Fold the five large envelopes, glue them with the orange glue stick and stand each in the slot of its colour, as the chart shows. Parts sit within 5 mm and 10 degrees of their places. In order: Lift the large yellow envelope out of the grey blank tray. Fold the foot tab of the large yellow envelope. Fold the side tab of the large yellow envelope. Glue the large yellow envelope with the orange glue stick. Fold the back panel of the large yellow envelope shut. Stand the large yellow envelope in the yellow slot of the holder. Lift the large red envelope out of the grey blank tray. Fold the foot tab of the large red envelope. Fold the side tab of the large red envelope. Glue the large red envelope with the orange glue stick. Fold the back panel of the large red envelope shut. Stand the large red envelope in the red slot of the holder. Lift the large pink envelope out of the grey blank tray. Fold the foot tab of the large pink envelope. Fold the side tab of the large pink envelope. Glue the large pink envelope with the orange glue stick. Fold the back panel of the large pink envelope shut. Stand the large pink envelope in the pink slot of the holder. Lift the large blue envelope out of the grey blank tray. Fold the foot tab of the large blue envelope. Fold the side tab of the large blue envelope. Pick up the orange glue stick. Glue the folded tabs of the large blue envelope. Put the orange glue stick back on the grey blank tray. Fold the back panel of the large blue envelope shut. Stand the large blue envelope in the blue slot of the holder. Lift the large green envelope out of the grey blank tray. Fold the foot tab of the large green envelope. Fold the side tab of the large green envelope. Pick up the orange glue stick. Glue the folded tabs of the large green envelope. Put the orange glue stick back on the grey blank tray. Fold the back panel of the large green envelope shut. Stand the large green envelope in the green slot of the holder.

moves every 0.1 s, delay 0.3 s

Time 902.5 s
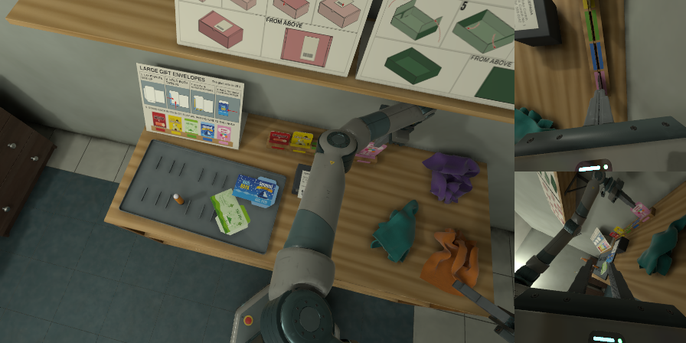C569 R646721250425510565529594518039e664723127 L619754377490599502517500599000e553676331

L494503499499500494500
L495502500499500495500
L496502501498500497500
L498502503
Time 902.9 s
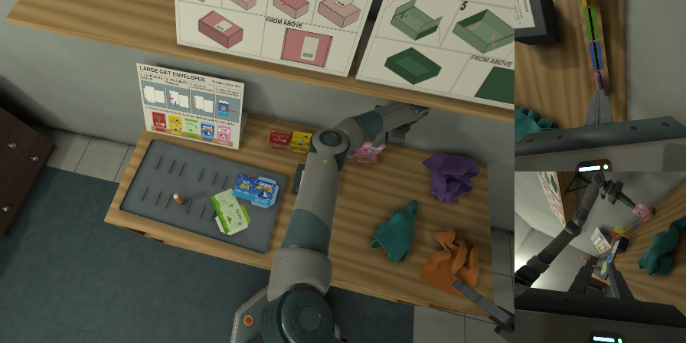C569 R646721250425510565529594518039e664723127 L618755377495600501517500599000e548677332

L500502503497500500500
L500503502
L500504501498500500500
L499506500
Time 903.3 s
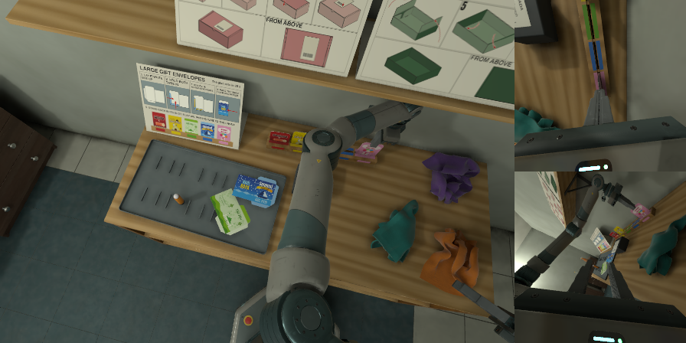C569 R646721250425510565529594518039e664723127 L616756378500600499517501599000e544678333

L499506499
L499505499
L499503499
hold
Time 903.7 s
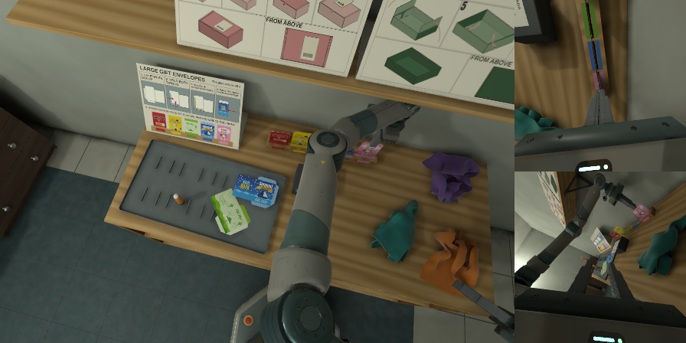C569 R646721250425510565529594518039e664723127 L617758379500600497517504599000e547678332

hold
L499500499501500500524
hold
hold
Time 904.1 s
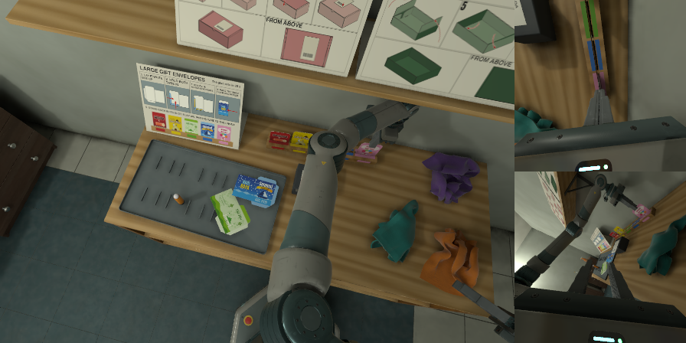C569 R646721250425510565529594518039e664723127 L617759378500600496517504599000e548679332

hold
L499491498
L500478497499499500500
L501469493498493499500
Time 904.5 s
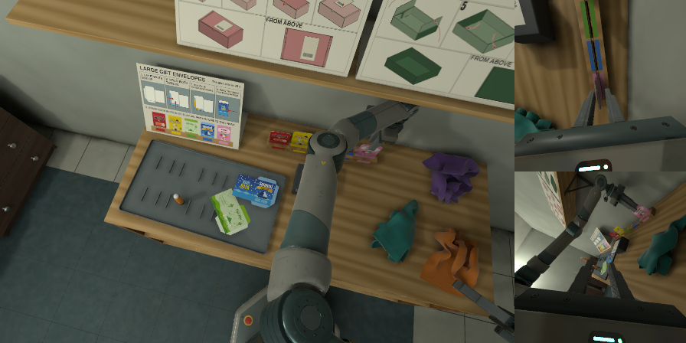C569 R646721250425510565529594518039e664723127 L617760379499600497517503599024e548679332

L502469486495482499500
L502476478492470499500
L504482473489461499500
L504486469487457500500
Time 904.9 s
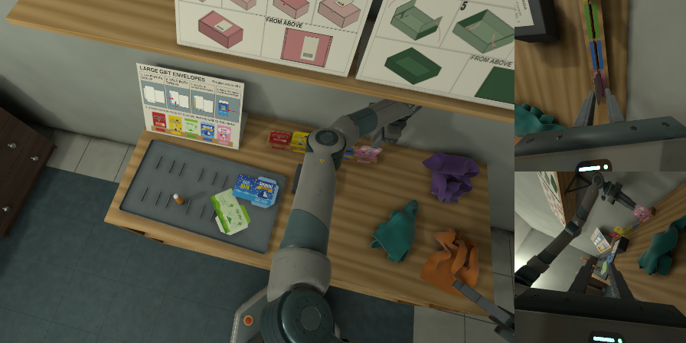C569 R646721250425510565529594518039e664723127 L617754378500600496513504599024e546677333

L504487468486455501500
L503487467484455502500
L503486466483455503500
L502486466482455504500
